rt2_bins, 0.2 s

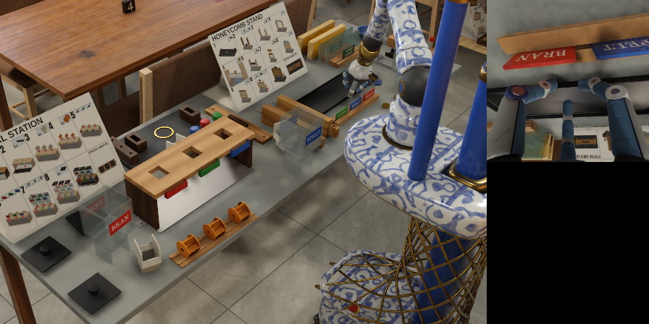R 492 -343 34, 25 -4 -97, 58 81 12, 37, tips 0 -27 147, 23 13 146, -23 13 146. Base. Camera -652 1490 1342, 54 -57 -62, -72 -69 1

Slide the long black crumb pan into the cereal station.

0 128 128 128 128 128 128 188 128 128 128 128 128 128 128 128 128 128 128 128
